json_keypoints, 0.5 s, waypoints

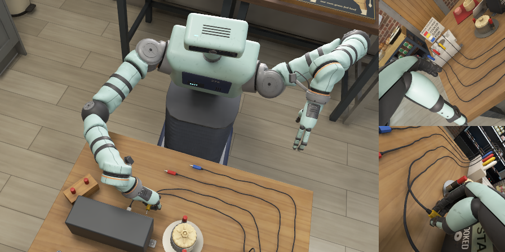R 657 -80 45, 0 0 -100, 12 99 0, 7, tips 12 27 104, 20 46 105, 6 47 105. L 418 308 275, 0 0 -100, -100 0 0, 81, tips 13 10 103, 18 -89 104, 3 -90 105. Base. Camera 1040 31 1110, -56 -4 -83, -21 97 9
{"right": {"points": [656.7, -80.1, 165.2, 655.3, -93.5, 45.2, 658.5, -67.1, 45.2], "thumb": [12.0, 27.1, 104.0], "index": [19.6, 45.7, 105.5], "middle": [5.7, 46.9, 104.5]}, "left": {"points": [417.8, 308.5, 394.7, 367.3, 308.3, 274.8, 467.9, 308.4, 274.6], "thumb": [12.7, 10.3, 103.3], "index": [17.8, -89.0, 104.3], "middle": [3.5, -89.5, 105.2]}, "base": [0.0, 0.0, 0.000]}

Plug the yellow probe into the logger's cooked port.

{"right": {"points": [681.1, -81.3, 164.7, 679.4, -91.5, 44.7, 682.4, -71.7, 44.7], "thumb": [19.5, 67.9, 77.9], "index": [14.1, 22.7, 92.4], "middle": [3.7, 27.5, 92.3]}, "left": {"points": [417.6, 309.1, 394.3, 367.8, 308.6, 274.1, 468.4, 308.7, 274.5]}, "base": [-0.1, 0.1, 0.000]}
